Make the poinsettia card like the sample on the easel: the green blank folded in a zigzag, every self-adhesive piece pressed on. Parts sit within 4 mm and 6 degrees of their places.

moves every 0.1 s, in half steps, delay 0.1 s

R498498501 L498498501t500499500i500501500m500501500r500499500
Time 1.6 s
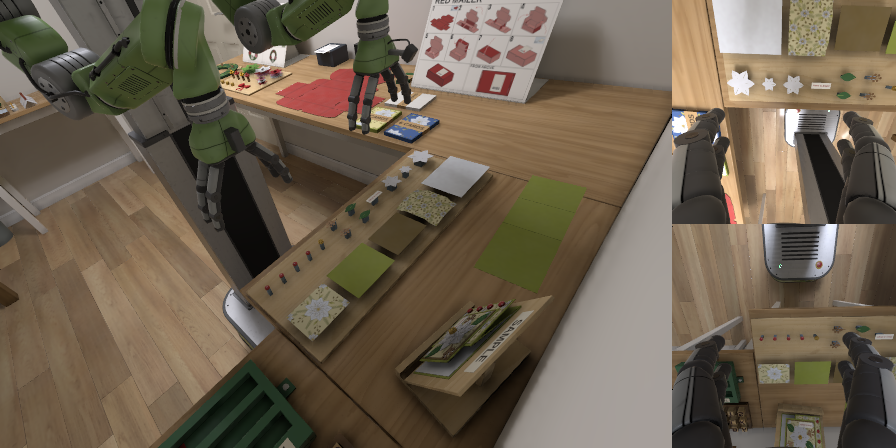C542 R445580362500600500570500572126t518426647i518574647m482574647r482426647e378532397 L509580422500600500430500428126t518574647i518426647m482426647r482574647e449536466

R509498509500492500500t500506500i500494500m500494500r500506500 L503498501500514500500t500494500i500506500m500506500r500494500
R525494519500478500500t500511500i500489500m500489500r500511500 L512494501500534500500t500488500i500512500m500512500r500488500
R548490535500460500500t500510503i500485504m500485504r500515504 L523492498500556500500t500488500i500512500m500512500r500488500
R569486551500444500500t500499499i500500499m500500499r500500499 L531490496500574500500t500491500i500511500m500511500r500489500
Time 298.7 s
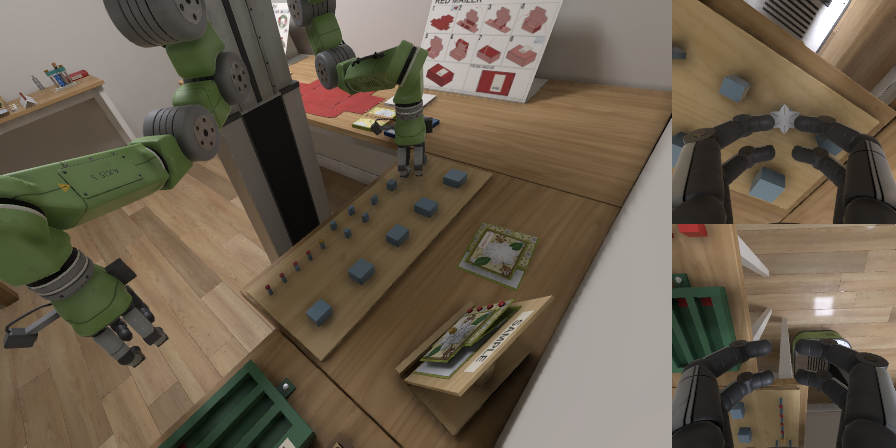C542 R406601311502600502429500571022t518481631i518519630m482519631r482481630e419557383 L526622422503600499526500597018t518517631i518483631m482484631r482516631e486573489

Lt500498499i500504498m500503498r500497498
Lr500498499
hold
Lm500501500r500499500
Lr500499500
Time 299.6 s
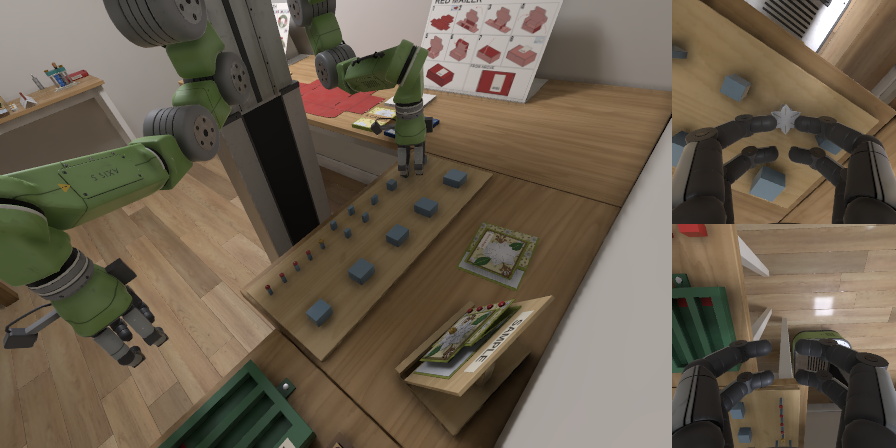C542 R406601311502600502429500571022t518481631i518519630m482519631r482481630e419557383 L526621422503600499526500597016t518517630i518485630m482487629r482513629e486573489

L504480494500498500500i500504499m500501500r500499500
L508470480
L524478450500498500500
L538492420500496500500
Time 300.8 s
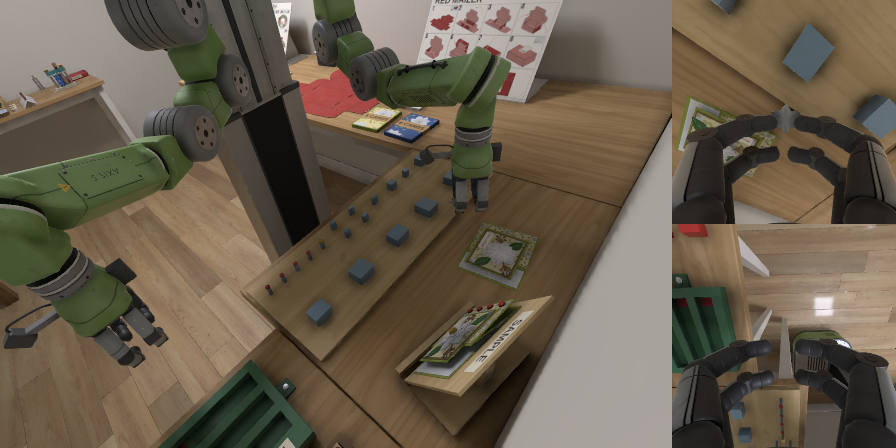C542 R406601311502600502429500571022t518481631i518519630m482519631r482481630e419557383 L547617377503600500518499598015t518517631i518485631m482488629r482512629e509568447

L546500400
L542498407496496497500
L533498427496496497500
L524500450
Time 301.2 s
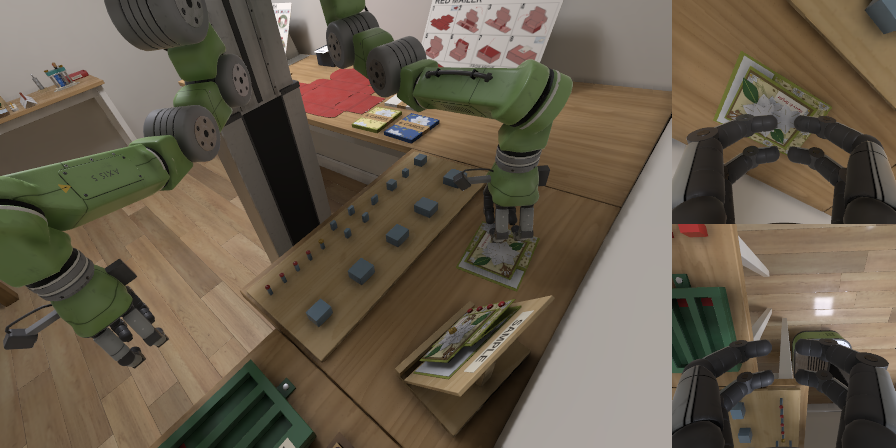C542 R406602311502600502429500571022t518481631i518519630m482519631r482481630e419557384 L556617356503600501514499599015t518517631i518485631m482488629r482512629e519560427

L512500476
hold
hold
L501512502
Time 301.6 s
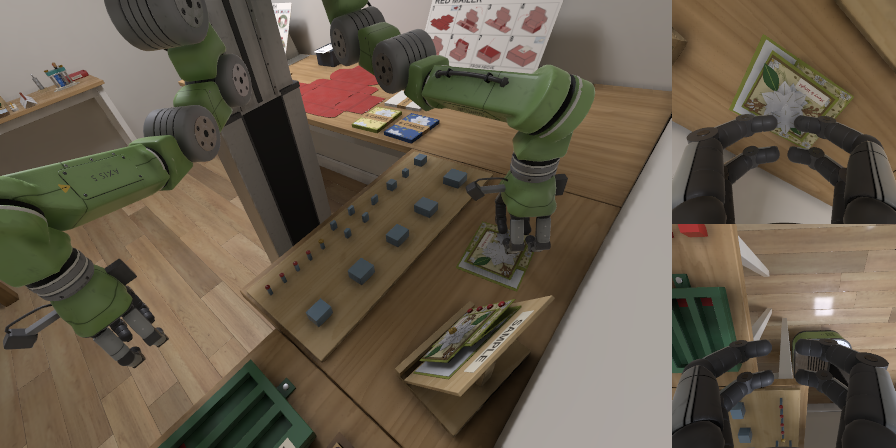C542 R406601311502600502429500571022t518481631i518519630m482519631r482481630e419557384 L559618351503600500514500599015t518517631i518485631m482488629r482512629e522556420

L500526500
L500530500
L498526501499502498500
L499522503
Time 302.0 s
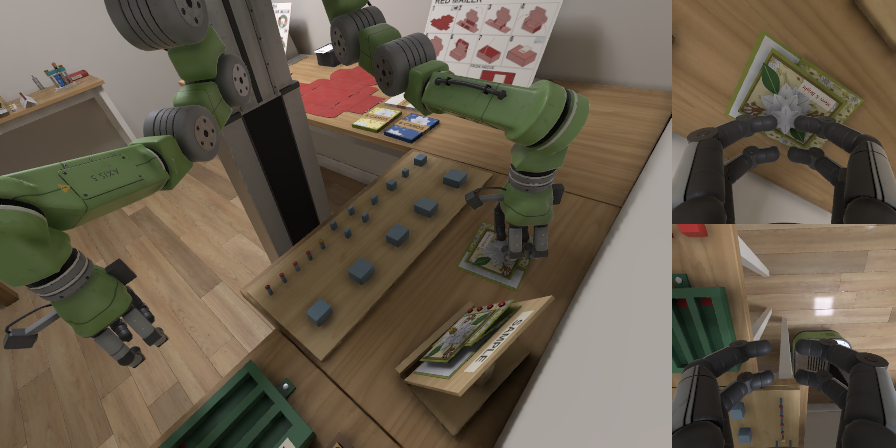C542 R406602311502600503429500571022t518481631i518519630m482519631r482481630e419557384 L559623351503600500514500599015t518517631i518485631m482488629r482512629e522557420

L499518503t500497498m500501500r500499500
Lt500499499i500501499m500498501r500502501
Lt500502499i500497499m500494501r500506501
Lt500505500i500493500m500491501r500509501
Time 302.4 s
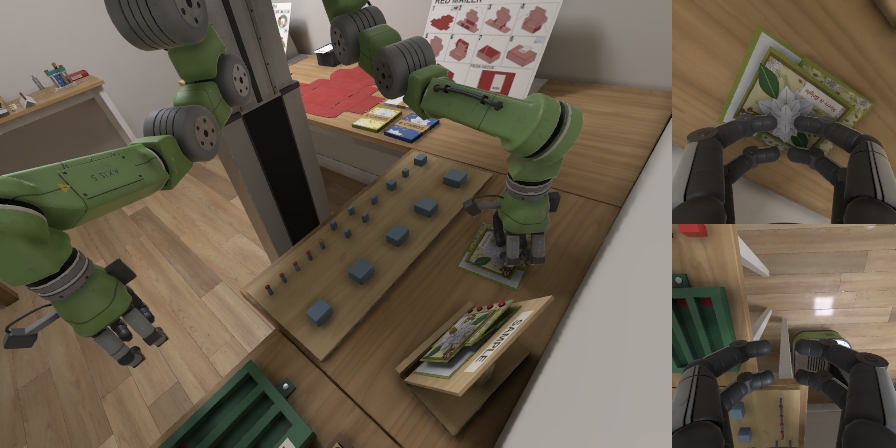C542 R406601311502600503429500571022t518481631i518519630m482519631r482481630e419557384 L559626350504600499515500599015t518517631i518485631m482488629r482512629e522559420

Lt500505501i500493500m500492501r500508501
Lt500504501
Lt500501500
hold
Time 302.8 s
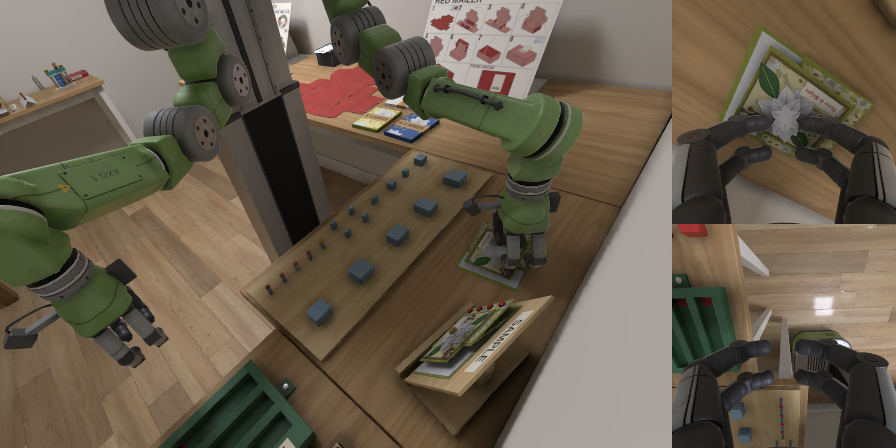C542 R406601311502600503429500571022t518481631i518519630m482519631r482481630e419557384 L559626350504600499514500599027t518522631i518479630m482479630r482521631e522559420

L499500503
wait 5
L499496503
hold
hold
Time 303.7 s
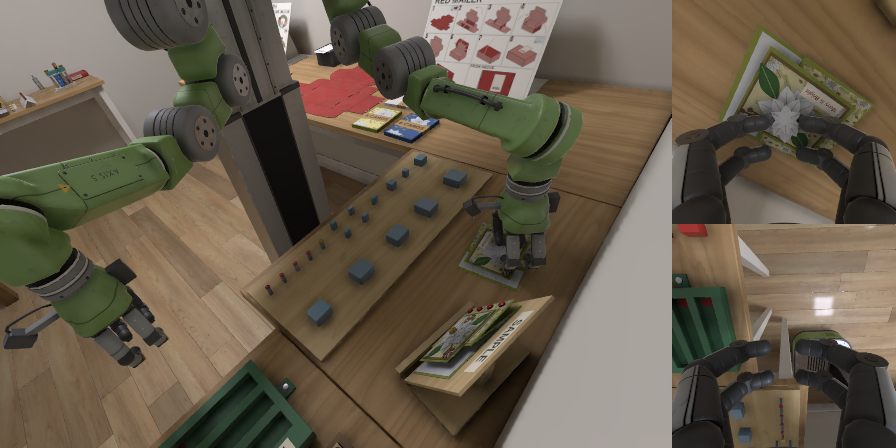C542 R406601311502600503429500571022t518481631i518519630m482519631r482481630e419557384 L559626350504600499514500599027t518522630i518478630m482479631r482521631e522559420

hold
L500498504t500502500i500498500m500498500r500502500
L501498506
hold
hold
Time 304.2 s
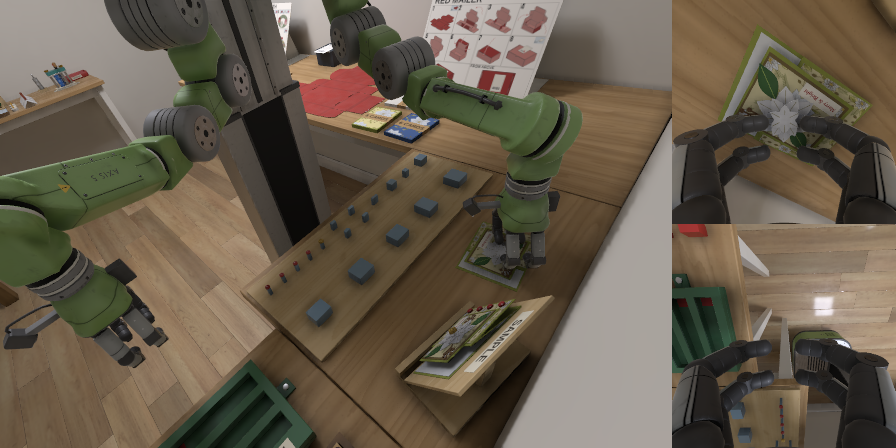C542 R406602311502600503429500571022t518481631i518519630m482519631r482481630e419557384 L559626351504600499514500599030t518523630i518477630m482478631r482522631e522559420

L499492503
L499486503
L499488503498500496500
L501494502498500492500
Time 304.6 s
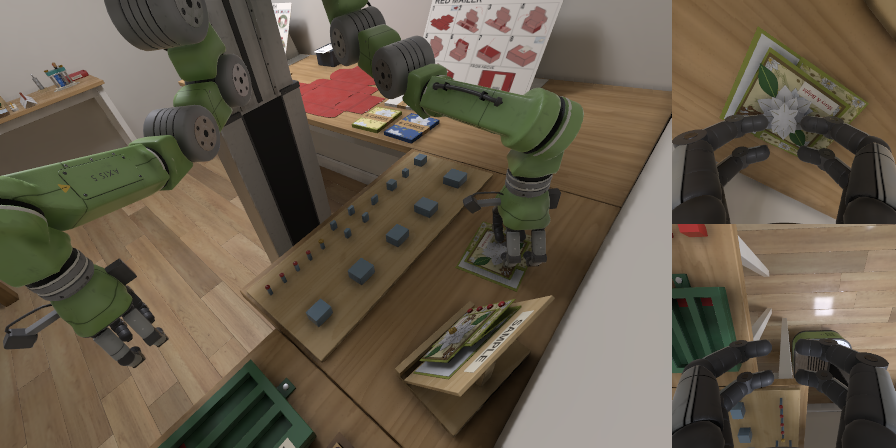C542 R406602311502600503429500571022t518481631i518519630m482519631r482481630e419557384 L559624351504600499514500599031t518523630i518476630m482477631r482523631e521558421

L501498502498500492500
hold
hold
Lt500496500i500503500m500503500r500497500
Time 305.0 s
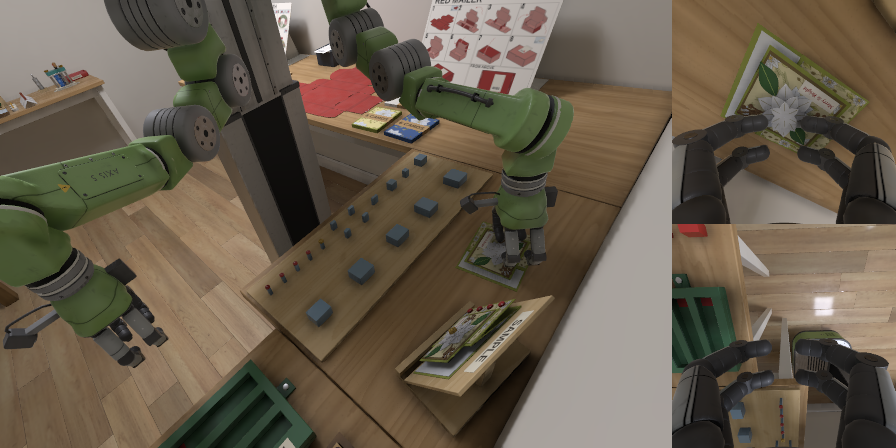C542 R406601311502600503429500571022t518481631i518519630m482519631r482481630e419557384 L559624351509600498514501599031t518523630i518476630m482477631r482523631e520560422

Lt500490500i500508500m500508500r500492500
Lt500488500i500512500m500512500r500488500
Lt500500499i500501499m500502499r500498499
Lt500501500i500501499m500502499r500498499
Lt500501500i500503500m500503500r500497500
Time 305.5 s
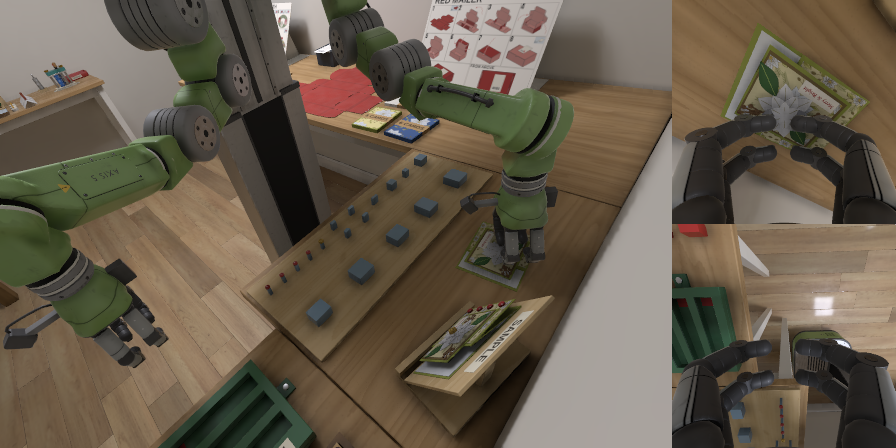C542 R406601311502600503429500571022t518481631i518519630m482519631r482481630e419557384 L559624351508600498514501599012t519514630i518485631m482486631r482514631e520560422

Li500504501
Lt500496501i500504501
Lt500499500i500501500m500501500r500499500
Lt500498499i500502499m500502499r500498499
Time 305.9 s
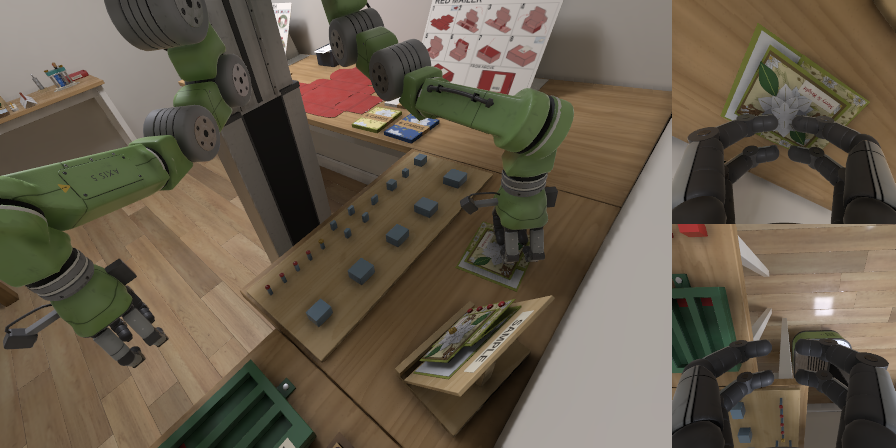C542 R406602311502600503429500571022t518481631i518519630m482519631r482481630e419557384 L559624351508600498514500599011t519514631i518487631m482488631r482512631e520560422

Lt500500499i500501500m500501500r500499500
Lt500499499i500503499m500503499r500497499
Lt500499500i500501500m500500501r500500501
Li500502499m500502499r500498499
Lt500498500i500502499
Lt500499501i500500501m500499500r500501500
L499500503
Li500499501
hold
L500504504
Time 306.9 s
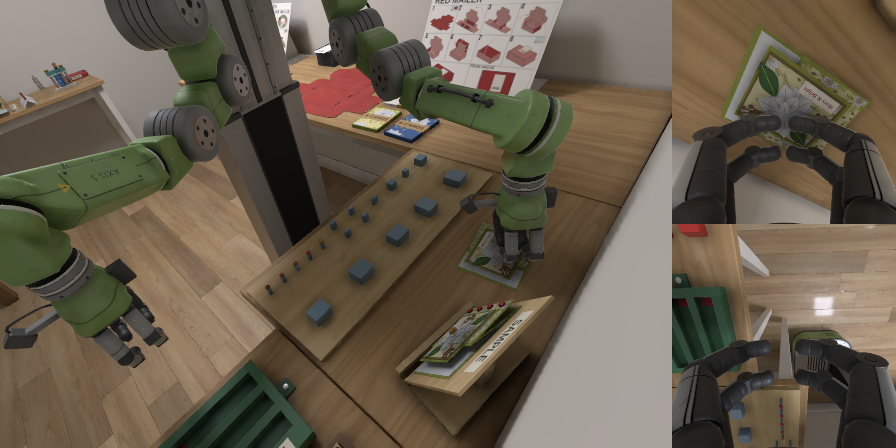C542 R406602311502600503429500571022t518481631i518519630m482519631r482481630e419557384 L559624351508600498514500599006t519511631i518489631m482489630r482511630e520560422

L500510504
L500512504
L497510504
L497514504
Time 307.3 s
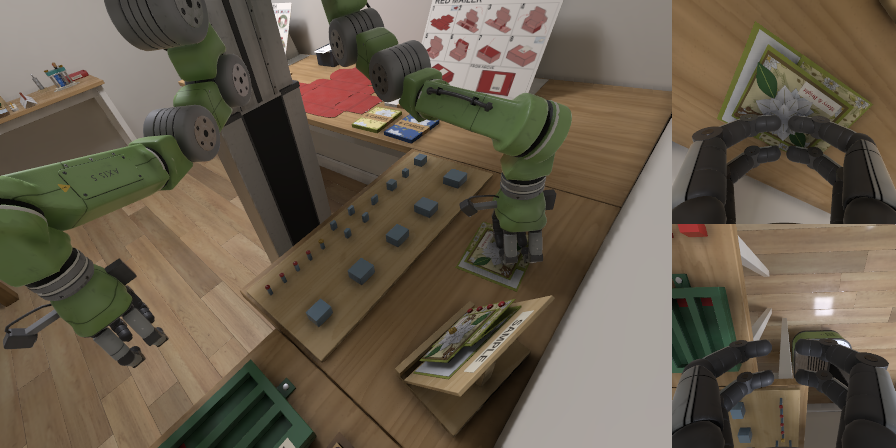C542 R406601311502600503429500571022t518481631i518519630m482519631r482481630e419557384 L559626351509600498515501599006t519511630i518489630m482489630r482511630e520560422

L497518504t500500501
hold
Lt500500502i500499502
hold
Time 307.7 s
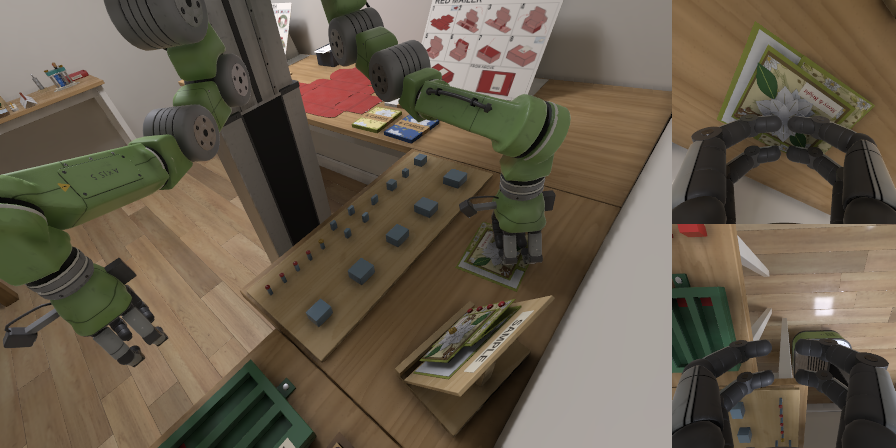C542 R406601312503600502429500571022t518481631i518519630m482519631r482481630e419557383 L559626351508600498515501599005t518511629i518490629m482489630r482511630e520560422

Lt500501503i500499503
hold
L498512505i500498503
L498506505t500501503i500498503
L500502504t500501503i500498503
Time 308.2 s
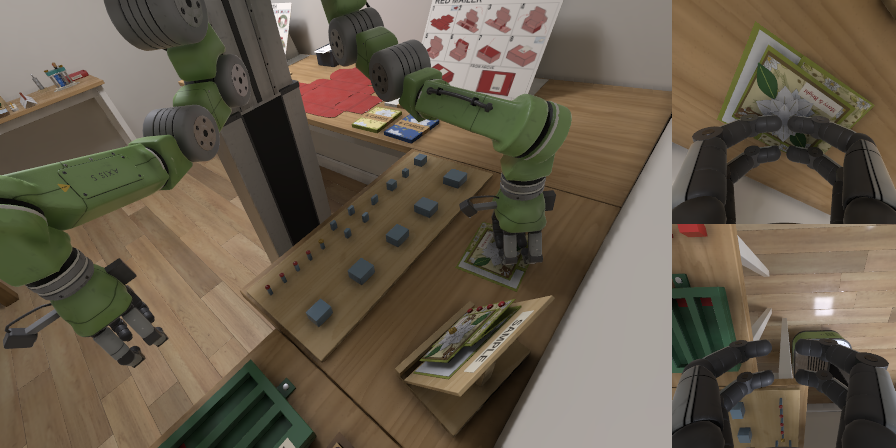C542 R406602311503600502429500571022t518481631i518519630m482519631r482481630e419557383 L559626351508600498515501599004t518510630i518490630m482489630r482511630e520560422

L499498503t500501503i500498503
L499494503t500502503
L501488502t500505502i500495502m500497500r500503500
L499474503t500510502i500489501m500492501r500508501
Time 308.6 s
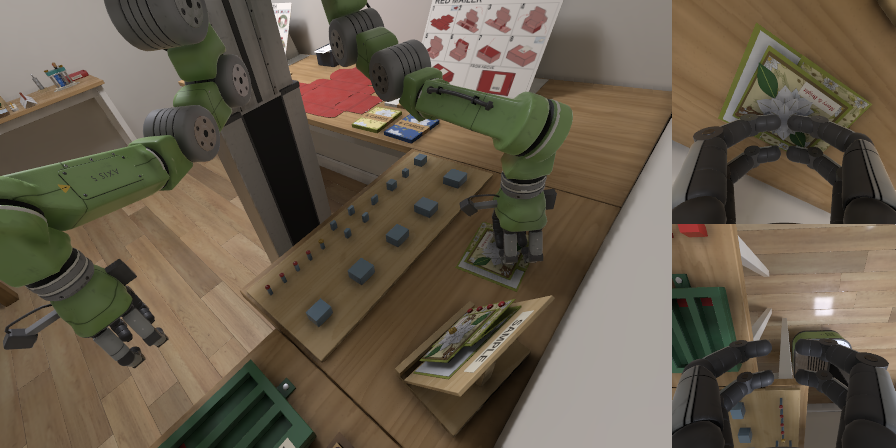C542 R406602311502600503429500571022t518481631i518519630m482519631r482481630e419557383 L559625351508600498515501599006t519511632i518489632m482489630r482511630e520560422

L491460505t500508499i500493499m500493500r500507500
L458460510500508500500t500504498i500496498
L421468517501516502500
L401482521501522502500m500499500e453524531
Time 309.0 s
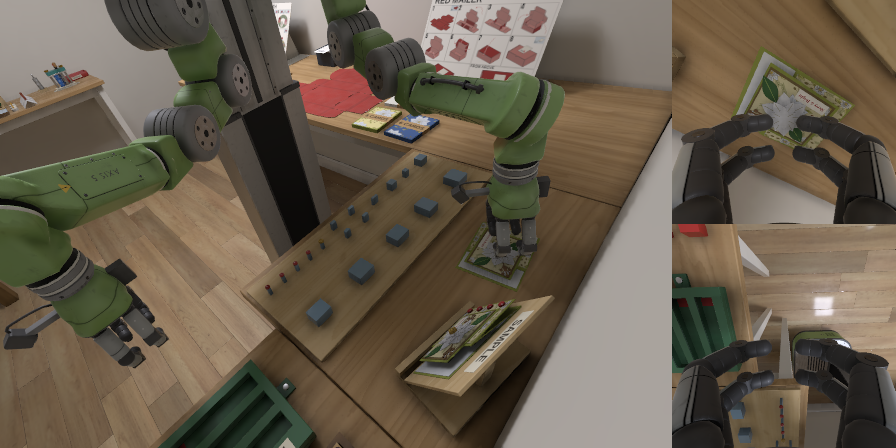C542 R406601311502600503429500571022t518481631i518519630m482519631r482481630e419557384 L553618352508600498518501598022t518519632i518481631m482482630r482518631e518559423

L392492521501524502500e451524532
L388498523504524503500e451522532
L388496523504522503500
L390498522502522504500
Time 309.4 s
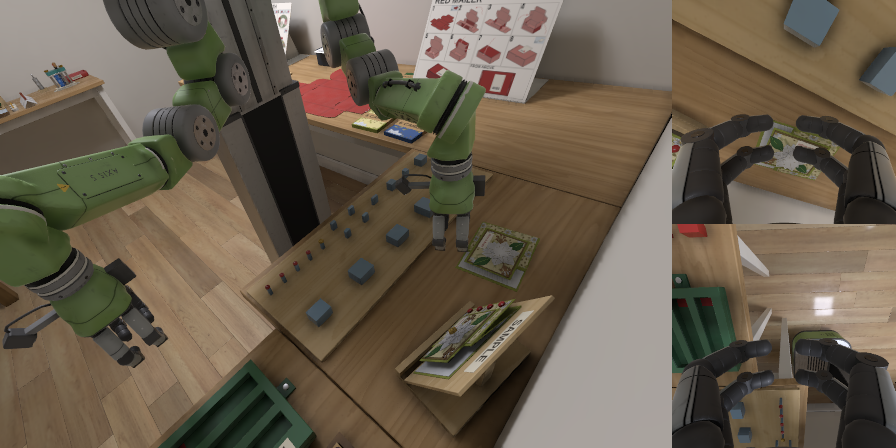C542 R406602311503600503429500571022t518481631i518519630m482519631r482481630e419556383 L530616356507600497535500594021t518519631i518481631m482482630r482518630e507564431

L388498523502524504500
L388498523502524504500
L388496523502524504500
L388496523502524504500
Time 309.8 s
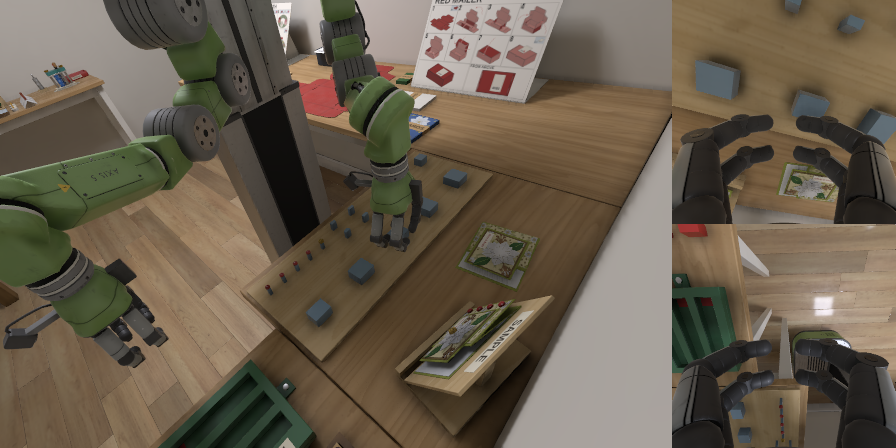C542 R406601311502600503429500571022t518481631i518519630m482519631r482481630e419556383 L506615361505600497550500586021t518519631i518481631m482482630r482518630e498566438

L387498521502524504500
L389498520502522504500
L396496521501522502500
L418496519501518502500
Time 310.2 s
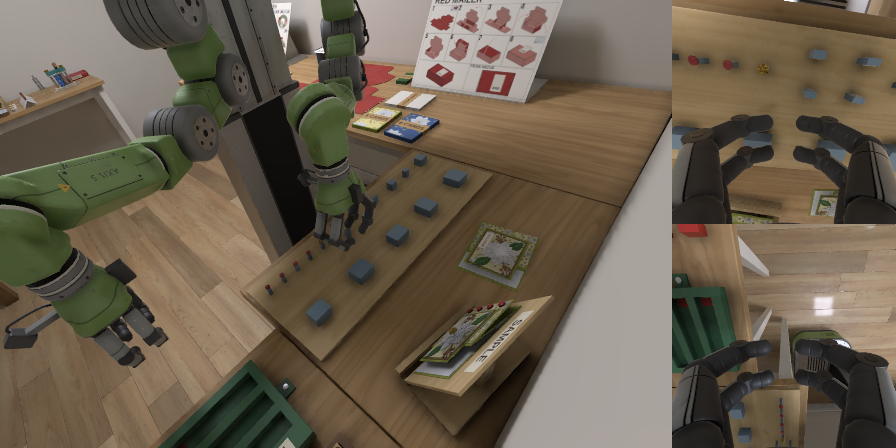C542 R406601311502600503429500571022t518481631i518519630m482519631r482481630e419556383 L482615365504600497565500576021t518519631i518481631m482482630r482518630e490566442

L442498514501512502500
L470498506
L492498502499502503500
hold
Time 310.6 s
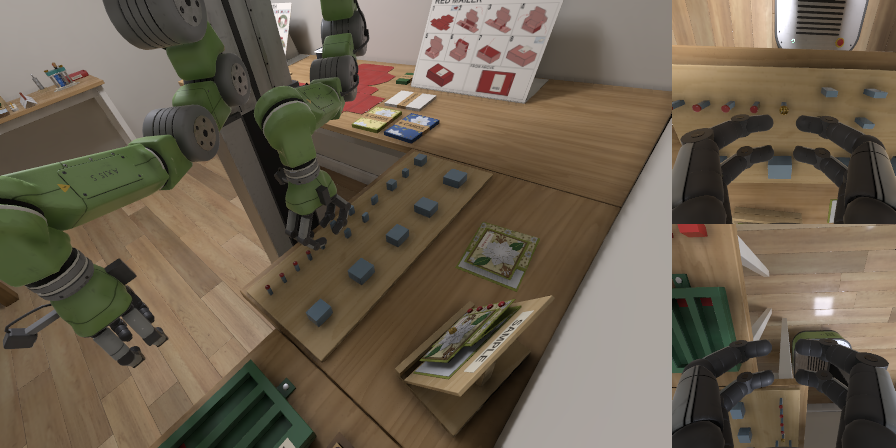C542 R406601311502600503429500571022t518481631i518519630m482519631r482481630e419557383 L471614367503600497570500571021t518519631i518481631m482482630r482518630e486566443

hold
L501514502
L501528502
L501532502
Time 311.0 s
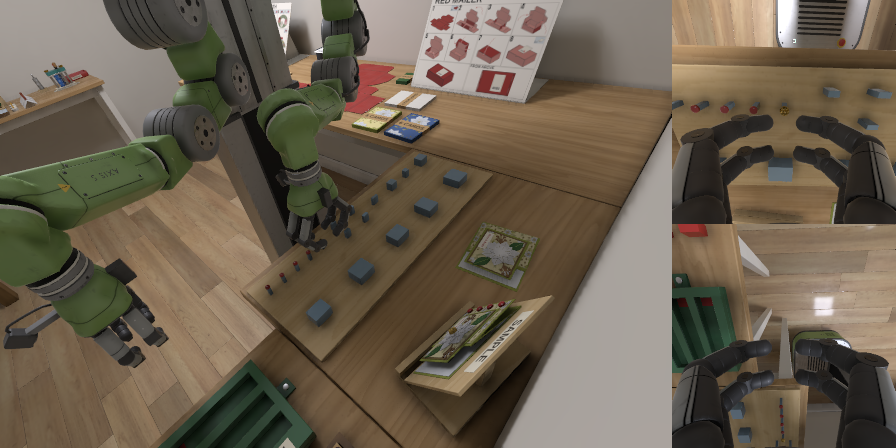C542 R406601311502600503429500571022t518481631i518519630m482519631r482481630e419556383 L472617367502600497570500571021t518519631i518481631m482482630r482518630e486566443

L501526502500500500500
L502516504
L500506504
hold
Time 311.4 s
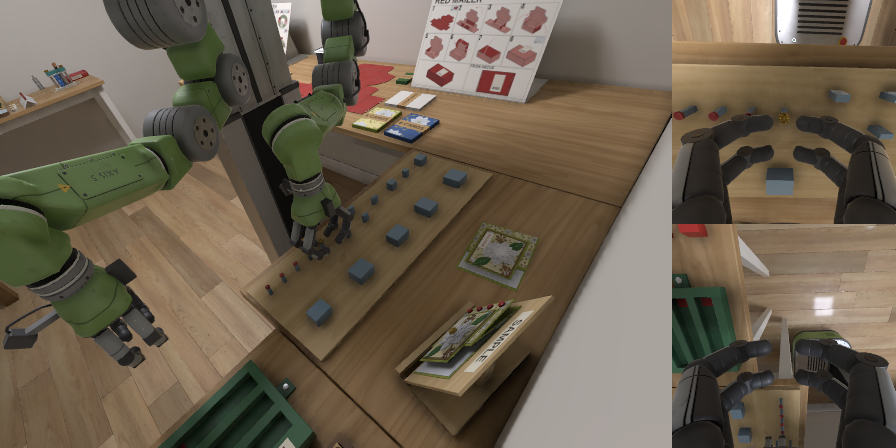C542 R406602311502600503429500571022t518481631i518519630m482519631r482481630e419557383 L472621366502600497570500571021t518519631i518481631m482482630r482518630e487569443

hold
Lt500497500i500503500m500503500r500497500
Lt500494500i500505500m500505500r500495500
Li500505500
Lt500496500i500505500m500505500r500495500
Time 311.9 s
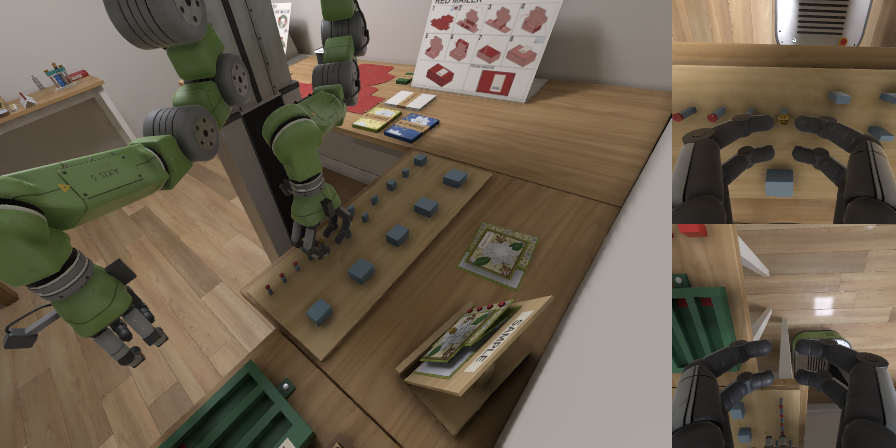C542 R406601311502600503429500571022t518481631i518519630m482519631r482481630e419557383 L472622367502600497570500571017t518516631i518483631m482484630r482516630e487569443

Lt500497500i500505500m500505500r500495500
Lt500497500i500505500m500505500r500495500
Lt500497500i500501500m500505500r500495500
Lt500496499m500505500r500495500
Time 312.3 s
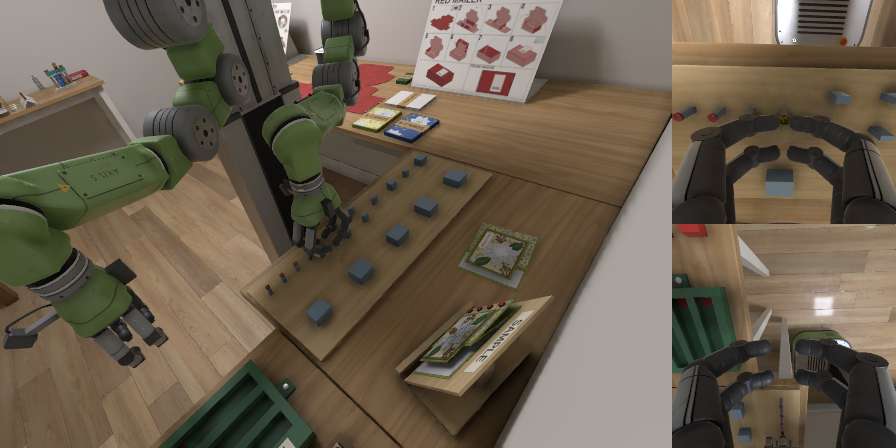C542 R406601311502600503429500571022t518481631i518519630m482519631r482481630e419557383 L472622367502600497570500571007t519512631i518488631m482489631r482510631e487569443

L501500502t500501499m500505500r500495500
Lt500499499i500504498m500501499r500499499
Lt500498498i500508496m500503497r500496497
Lt500496498
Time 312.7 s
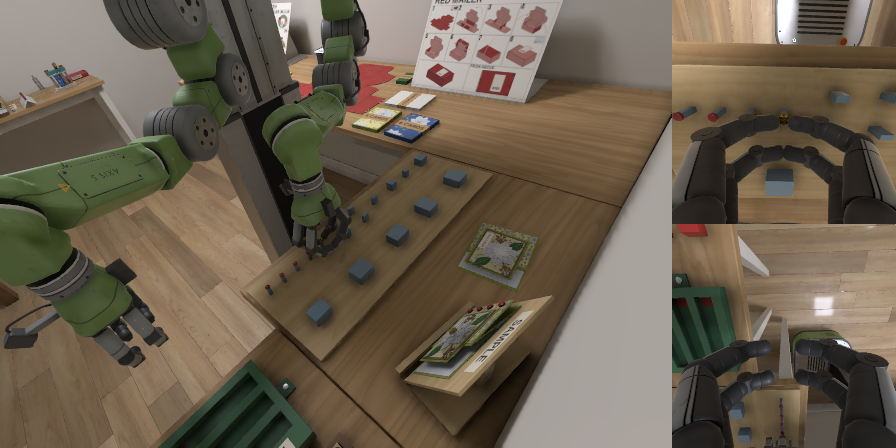C542 R406601311502600503429500571022t518481631i518519630m482519631r482481630e419557383 L472622367502600497570500571007t518511631i518488631m482493631r482507631e487569443

Lm500504497
Lt500495498i500507497m500504498r500496498
Li500508497m500505498
Li500508496
hold
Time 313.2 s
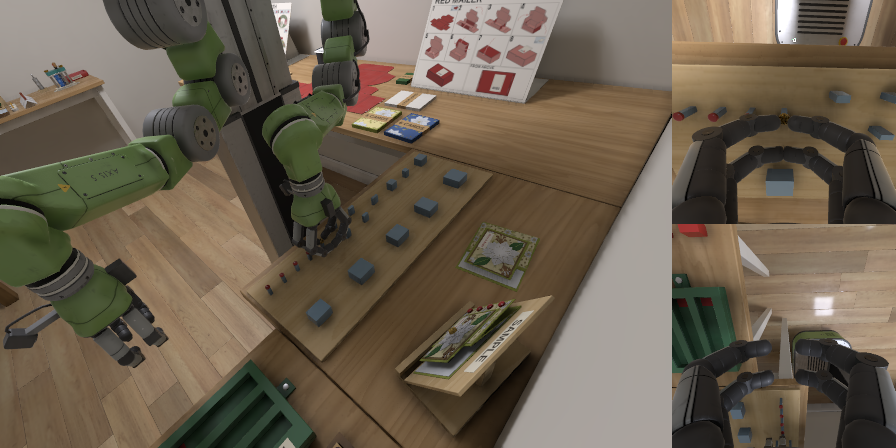C542 R406601311502600503429500571022t518481631i518519630m482519631r482481630e419557383 L472621366502600497570500571006t518511631i518488631m482494629r482506630e487569443

hold
L499498503
L499496503
Re500498500 L499494503e499506498
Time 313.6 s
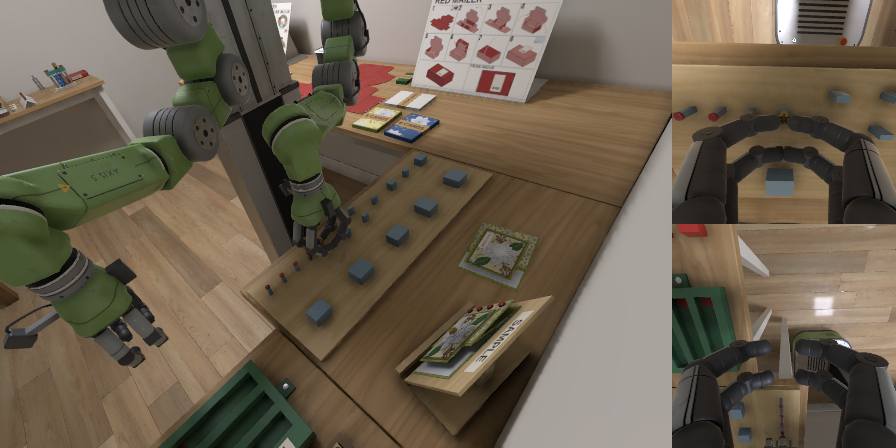C542 R406602311502600503429500571022t518481631i518519630m482519631r482481630e419557383 L472621366502600497570500571006t519511631i518489631m482494630r482506630e487569443

L502490504t500495497r500495497
L509480500
L523472497
L555480490500498500500
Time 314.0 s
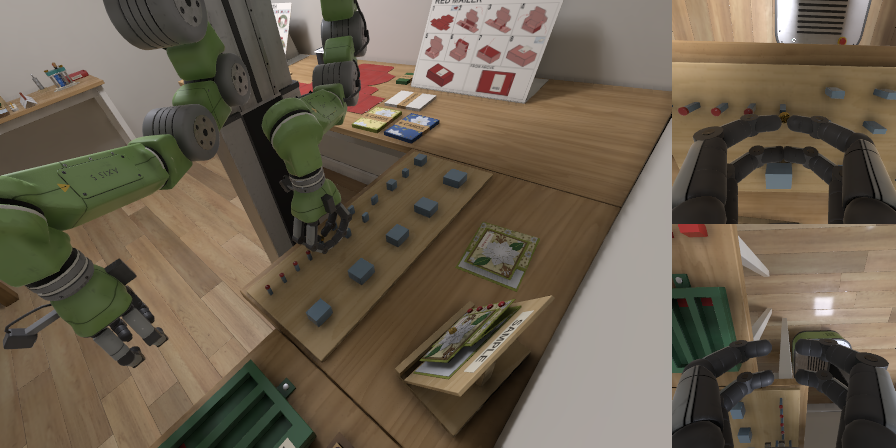C542 R406601311502600502429500570022t518481631i518519630m482519631r482481630e419556384 L473618366502600497570500571005t519510631i518489631m482494630r482506630e487569443

L586492483500496500500
L603498482500494500500
L605500481
L605500481499496498500
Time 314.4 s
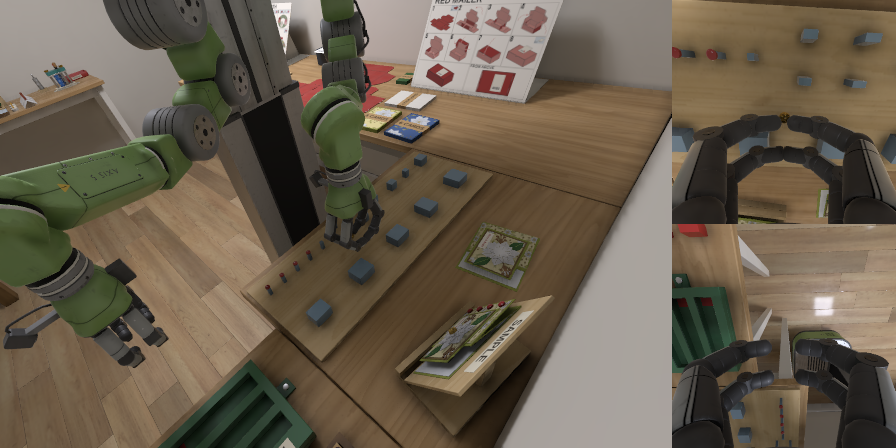C542 R406601311502600503429500571022t518481631i518519630m482519631r482481630e419556384 L492617362502600498568501573005t519510631i518489631m482494630r482506630e492568440

L605500481499496498500
L605500481499496498500
L605500481499494498500
L605500481
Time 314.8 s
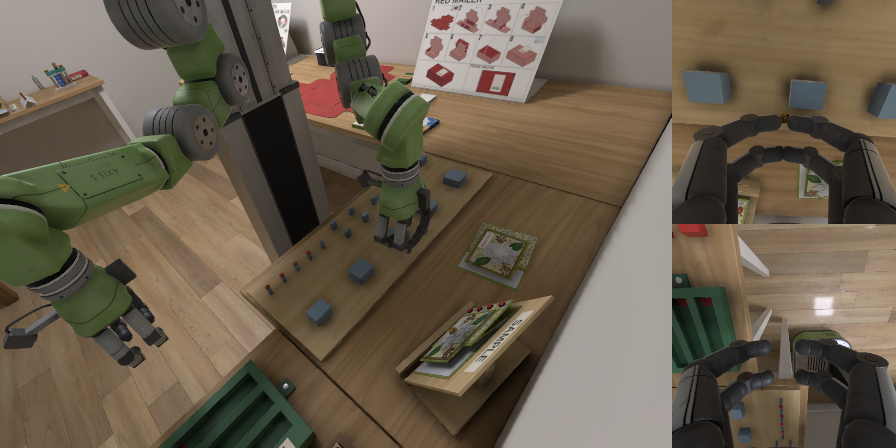C542 R406601311503600502429500571022t518481631i518519630m482519631r482481630e419556384 L514617358502600498566500575005t519510631i518489631m482494630r482506630e500567435

L605500481499496498500
L605498481499496498500
L603498482499494498500
L602500480
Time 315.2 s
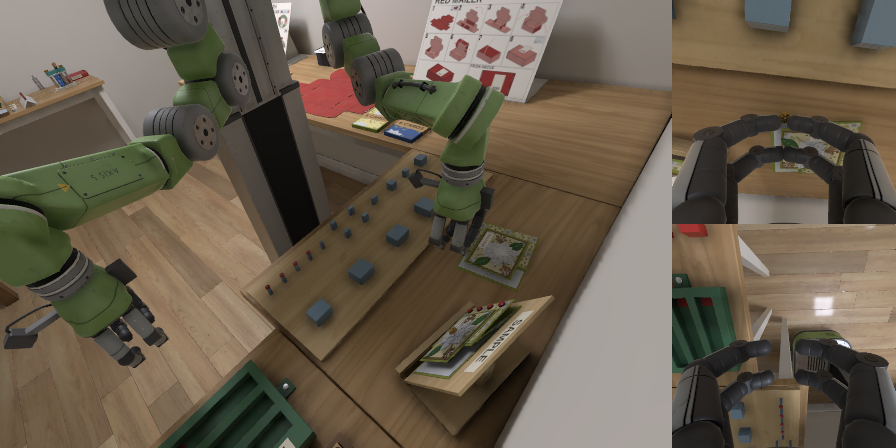C542 R406601311502600502429500571022t518481631i518519630m482519631r482481630e419556384 L537617353502600498564500577005t519510631i518489631m482494630r482506630e509563428

L598500482497496499500
L576498486497496499500
L551498490
L525498496
